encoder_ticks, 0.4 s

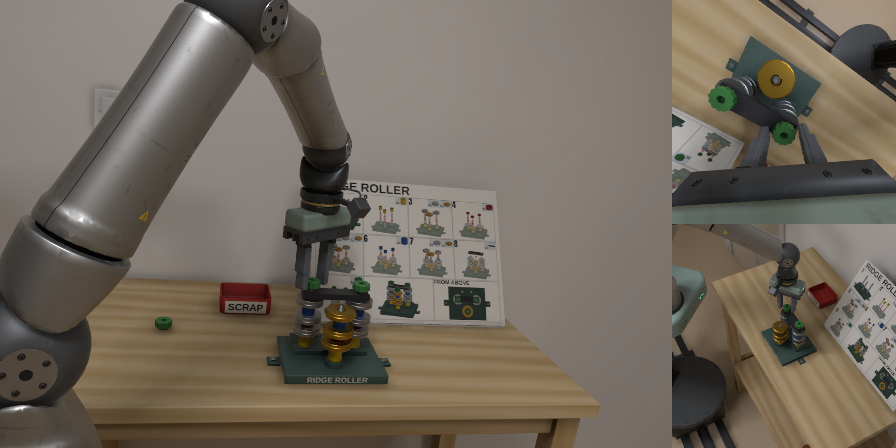R joints 25 26 37 103 -18 57 -64, 533 30 986, 0 0 -100, -99 12 0, 38. Torso joints 493. Base. Camera -213 -494 1319, 81 53 -25, 57 -81 12
2334,2339,2464,3218,1846,2701,1315,38,493,0,0,2048

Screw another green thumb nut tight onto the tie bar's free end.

2420,2375,2586,3219,1770,2720,800,37,493,0,0,2048
